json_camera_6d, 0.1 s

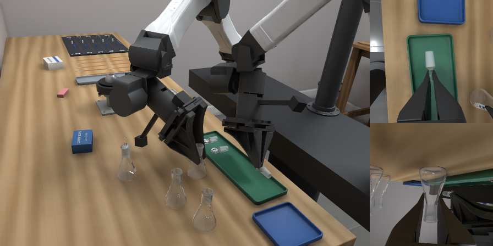R 29 72 655, 71 68 -16, 55 -40 73, 21. L 156 84 652, -10 99 2, -83 -7 -55, 5. Camera 417, 4 -88 -47
{"right": {"position": [0.029, 0.072, 0.655], "rotation": [-0.434, 0.612, 0.661, 0.550, -0.401, 0.733], "gripper": 0.021}, "left": {"position": [0.156, 0.084, 0.652], "rotation": [0.544, 0.074, -0.836, -0.833, -0.069, -0.548], "gripper": 0.005}}

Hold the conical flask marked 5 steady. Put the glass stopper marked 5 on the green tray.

{"right": {"position": [0.029, 0.072, 0.655], "rotation": [-0.435, 0.610, 0.662, 0.550, -0.402, 0.732], "gripper": 0.017}, "left": {"position": [0.159, 0.098, 0.657], "rotation": [0.543, 0.067, -0.837, -0.835, -0.069, -0.547], "gripper": 0.000}}
